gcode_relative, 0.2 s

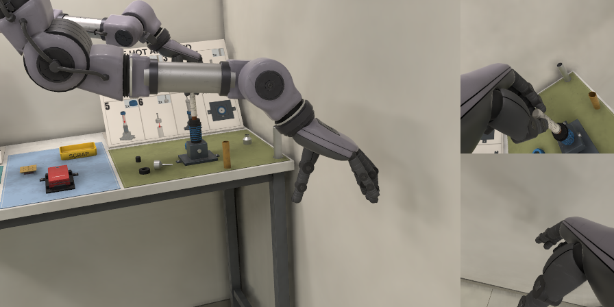R 601 -164 113, 0 0 -100, 100 0 0, 96, tips 15 -12 123, 26 105 124, 5 106 125, -16 106 122, -40 102 103. L 366 425 187, 7 -5 -100, -97 -26 -5, 7, tips 15 -34 124, 21 -57 125, 5 -56 125, -12 -43 56, -28 -40 51. Base. Camera 412 -1050 477, 3 95 -30, 100 -5 -7

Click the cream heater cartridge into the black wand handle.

T2 G91 G1 X-0.3 Y1.0 Z-3.3 A0.0 B0.0 C0.0 S0.0
T2 M100 (thumb) 1.1 -13.3 -7.6
T2 M100 (index) 0.0 7.1 -3.7
T2 M100 (middle) 0.0 6.6 -3.5
